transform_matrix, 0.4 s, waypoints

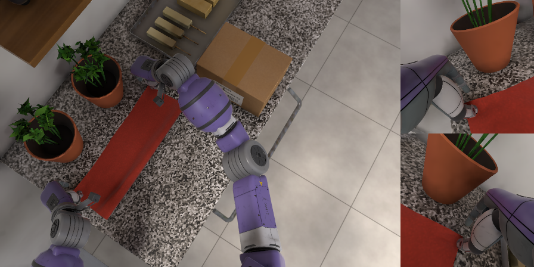R 652 -507 24, 8 -3 -100, 100 1 8, 16, tips 15 25 124, 15 69 125, 6 44 74, -10 40 66. L 638 -131 24, 9 -24 -97, -100 -2 -9, 16, tips 15 -25 124, 15 -68 126, 6 -44 74, -10 -40 66. Camera 264 -212 1023, 15 -24 -96, -84 -54 0
right matrix: -0.002 0.997 0.082 0.652 0.999 0.005 -0.033 -0.507 -0.034 0.082 -0.996 0.024; gripper: 0.016; thumb: 0.015 0.025 0.124; index: 0.015 0.069 0.125; middle: 0.006 0.044 0.074; ring: -0.010 0.040 0.066
left matrix: -0.002 -0.996 0.088 0.638 -0.970 -0.019 -0.241 -0.131 0.242 -0.086 -0.967 0.024; gripper: 0.016; thumb: 0.015 -0.025 0.124; index: 0.015 -0.068 0.126; middle: 0.006 -0.044 0.074; ring: -0.010 -0.040 0.066

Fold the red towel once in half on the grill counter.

right matrix: -0.001 0.991 0.132 0.636 0.999 0.006 -0.034 -0.508 -0.035 0.131 -0.991 0.055; middle: 0.006 0.043 0.074
left matrix: 0.003 -0.990 0.139 0.622 -0.971 -0.036 -0.237 -0.131 0.240 -0.134 -0.961 0.055; gripper: 0.017; thumb: 0.015 -0.024 0.125; index: 0.015 -0.069 0.126; ring: -0.010 -0.040 0.067
